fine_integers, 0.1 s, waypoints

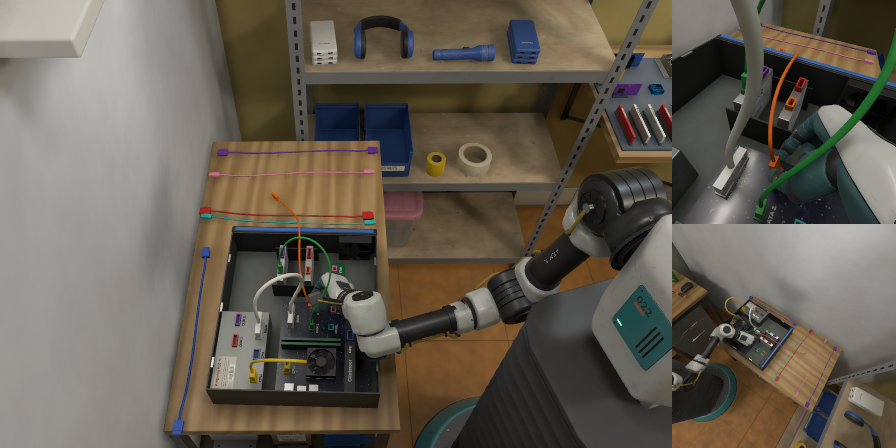R 454 -406 49, 47 -14 -87, -25 -97 3, 3, tips 16 33 124, 16 59 126, 7 44 67, -10 42 60, -21 41 54. Base. Camera 579 215 1215, -16 -57 -81, -96 28 0
45440,-40593,4905,29338,-3616,7597,293,1553,3329,12428,1612,5869,12589,685,4376,6676,-960,4178,5956,-2114,4064,5395,0,0,0

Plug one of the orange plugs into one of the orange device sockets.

45042,-40455,4305,29426,-3665,7597,65,1574,4136,12220,1715,4971,12289,685,4378,6588,-967,4184,5886,-2106,4063,5308,17,35,-6
